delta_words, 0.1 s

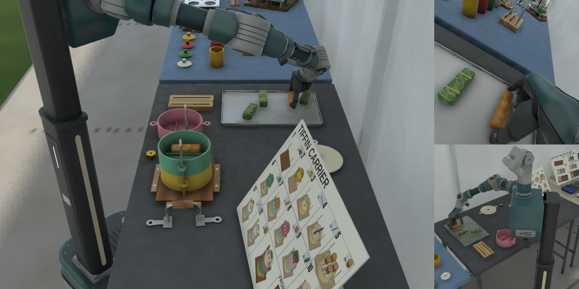R 250 843 1474, -18 98 0, 3 0 100, 59, tips 15 -3 125, 16 99 126, 6 44 74, -10 40 66, -21 39 59. Base. Camera 867, -1 58 82, 100 1 0

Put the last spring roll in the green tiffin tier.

R right 0 close 6t500504500i500495500m500500500r500500500l501500499 B500500500
